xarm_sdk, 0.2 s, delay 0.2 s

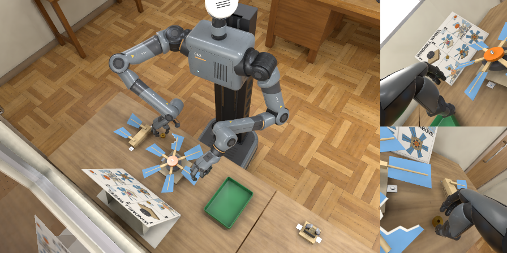R 372 -201 41, 2 0 -100, 63 -78 1, 32, tips 16 23 124, 26 71 125, 6 72 125, -13 42 58. L 518 154 165, 27 2 -96, -87 44 -24, 64, tips 17 -8 124, 27 -88 125, 6 -89 125, -13 -41 66. Base. Camera 948 499 1397, -42 -36 -83, -52 85 -10
right.set_servo_cartesian([372.5, -200.9, 41.1, 179.2, -0.8, 38.9])
right.set_gripper_position(287)
right.move_thumb(16.2, 22.6, 123.6)
right.move_index(25.8, 71.4, 124.5)
right.move_middle(5.6, 71.7, 124.9)
right.move_ring(-13.5, 42.0, 57.7)
left.set_servo_cartesian([517.5, 153.8, 165.3, -166.2, 7.6, -115.2])
left.set_gripper_position(566)
left.move_thumb(17.2, -8.3, 123.9)
left.move_index(27.3, -88.3, 124.8)
left.move_middle(5.6, -89.2, 124.6)
left.move_ring(-13.1, -40.5, 65.9)
base.move(0.0, 0.0, 0.0)

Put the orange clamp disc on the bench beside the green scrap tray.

right.set_servo_cartesian([377.4, -216.5, 113.0, 174.2, -5.6, 29.1])
right.set_gripper_position(322)
right.move_thumb(17.1, 20.1, 123.5)
right.move_index(25.5, 73.1, 124.5)
right.move_middle(5.6, 73.1, 124.9)
right.move_ring(-13.4, 40.6, 65.1)
left.set_servo_cartesian([508.8, 61.5, 155.8, -172.8, 4.5, -121.2])
left.set_gripper_position(563)
left.move_thumb(17.2, -6.5, 123.8)
left.move_index(27.3, -86.2, 124.8)
left.move_middle(5.6, -87.1, 124.6)
left.move_ring(-13.0, -40.5, 66.1)
